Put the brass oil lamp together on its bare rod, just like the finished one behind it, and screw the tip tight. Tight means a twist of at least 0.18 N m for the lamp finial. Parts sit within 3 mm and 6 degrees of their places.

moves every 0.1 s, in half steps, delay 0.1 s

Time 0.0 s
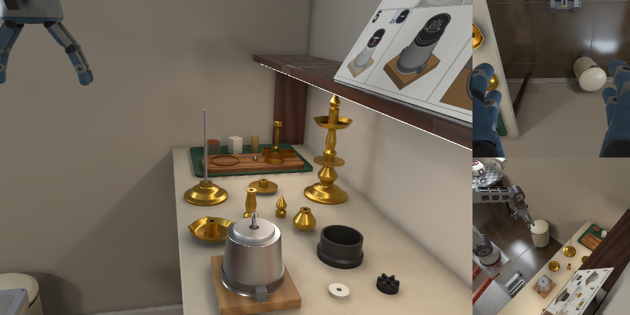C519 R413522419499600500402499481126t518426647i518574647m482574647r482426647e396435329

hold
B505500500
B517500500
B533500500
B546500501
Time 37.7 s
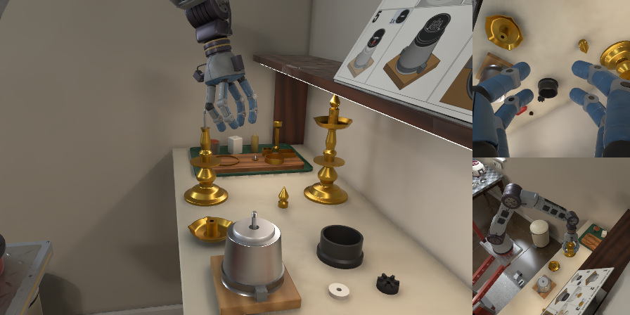C519 R501552455526594480563499578046t519469647i518531647m482531647r482469647e427449406

R478572431500514500500
R467574438500512498500
R461574442500512498500
R459570444500512500500
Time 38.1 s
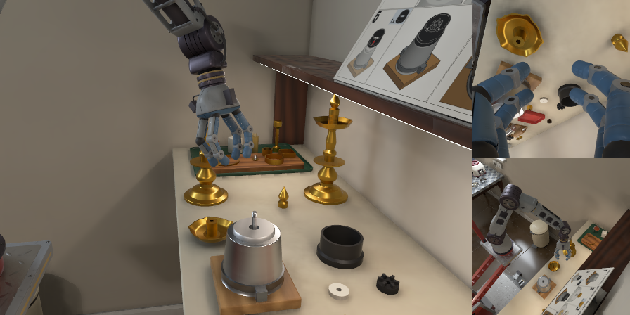C519 R496567440524594477571499571046t519469647i518531647m482531647r482469647e429448403

R461566448500510500500
R470554458500508500500
R478540471
R487522483500504502500
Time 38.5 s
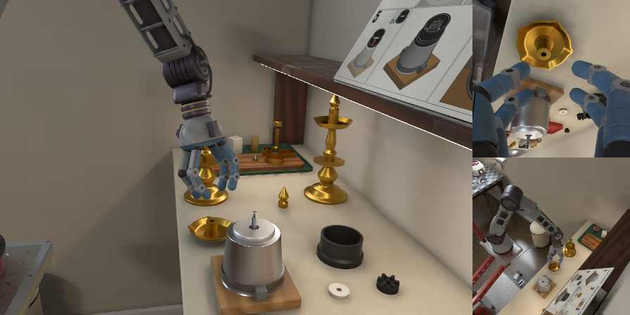C519 R488581429523594475576499566046t519469647i518531647m482531647r482469647e430449404

R494508494
R498502500500500500500
hold
Rt500501500i500499500m500499500
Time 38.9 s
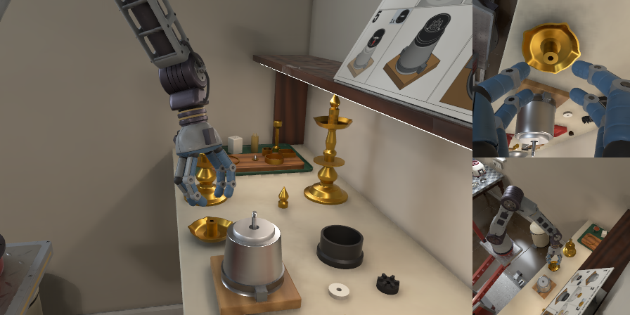C519 R487583428522594475576499565046t519469647i518531647m482531647r482469647e431449404

R504512496t500504500i500496500m500496500r500504500
R507532490t500502499i500497499m500497499r500503499
R511546487t500508498i500489497m500489497r500511497
R513552485t500502500i500497500m500498500r500502500
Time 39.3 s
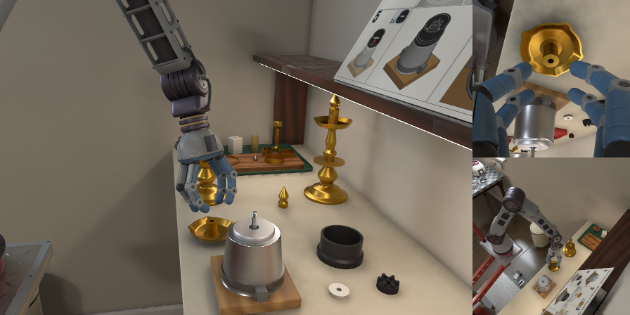C519 R488587427522594475576499565040t519472646i518528646m482528646r482472646e433451405

R513546487t500502500i500496500m500496500r500503500
R508536492t500508499i500489498m500489498r500510498
R504522494t500499501i500501501m500502501r500499501
Rt500498501i500504501
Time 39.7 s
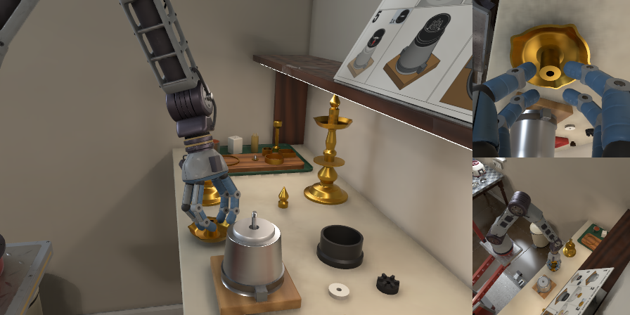C519 R491597424522594475576499565024t519479646i518519645m482518645r482480645e440456409

hold
hold
Rt500501500i500500501m500499500r500500501
Rt500504500i500496500m500495500r500504500
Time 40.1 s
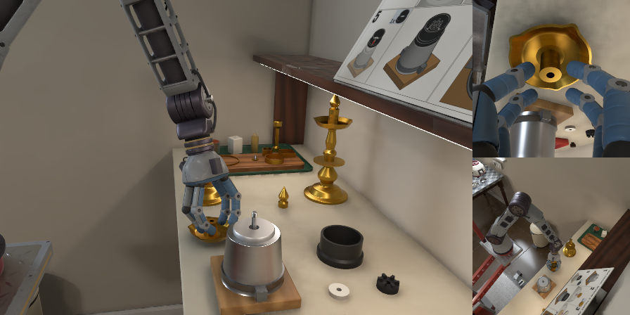C519 R491597424522594475576499565035t519474647i518526647m482526647r482474647e440456409

Rt500508500i500492500m500492500r500508500
R500500500498500500500t500510500i500489500m500490500r500510500
Rt500505500i500494500m500494500r500506500
Rt500500499i500494500m500494500r500506500
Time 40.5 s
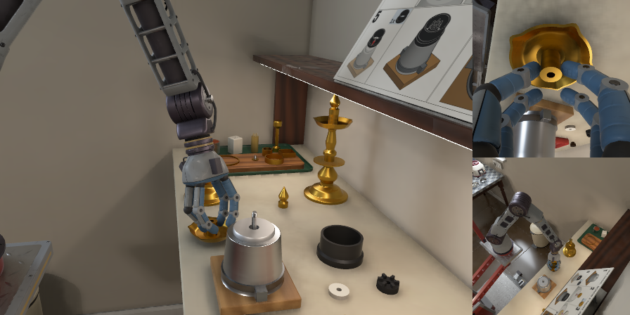C519 R491597424522594474576500565020t519482647i518518647m482517647r482482647e440456409

Rt500505498i500493497m500495498r500505498
Rt500512495i500484493m500486494r500514494
R500498500t500519492i500476488m500480489r500521489
R500484500t500519492i500475488m500482490r500518490
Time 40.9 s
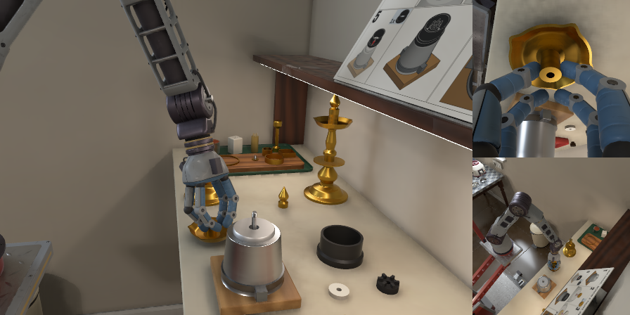C519 R491597424522594474576500565018t519483646i518517647m482508643r482492644e440456409

R500468500m500487493r500513493
R500464500
R500466500
R500480500
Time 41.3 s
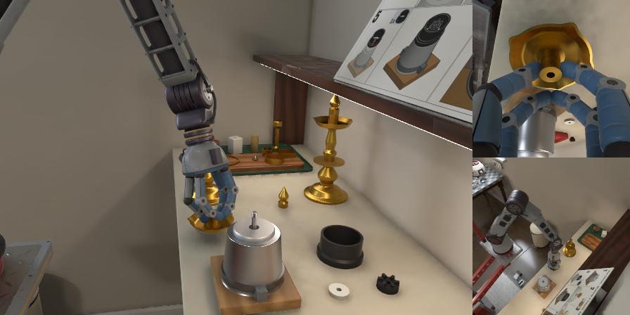C519 R491591424522594474576500565017t519483646i518516646m482505642r482494642e438454406

hold
hold
R500498500
R500494502
